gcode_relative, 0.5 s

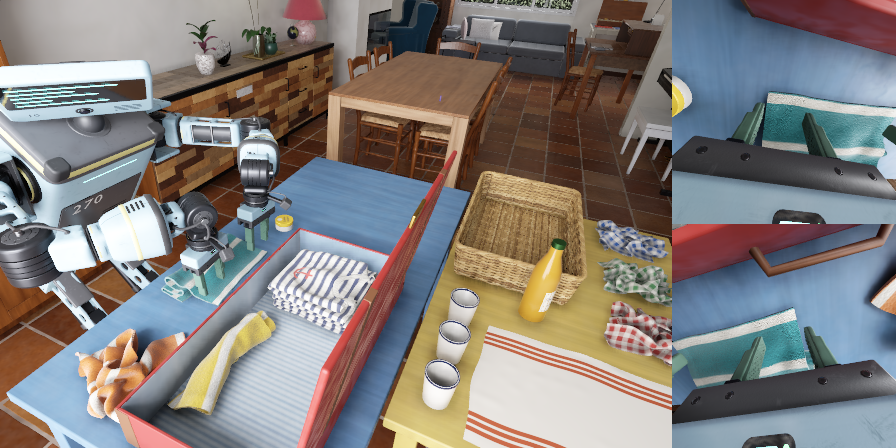R 575 -88 54, 0 6 -100, 1 -100 -6, 55. L 571 112 54, 1 -6 -100, 0 -100 6, 55. Base. Camera 1166 -675 740, -35 77 -54, 90 44 4

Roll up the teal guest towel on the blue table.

T1 G91 G1 X8.8 Y1.2 Z-32.4 A-0.5 B0.1 C0.0 S55.2
T2 G91 G1 X0.3 Y0.2 Z-31.1 A0.4 B0.3 C0.0 S54.5
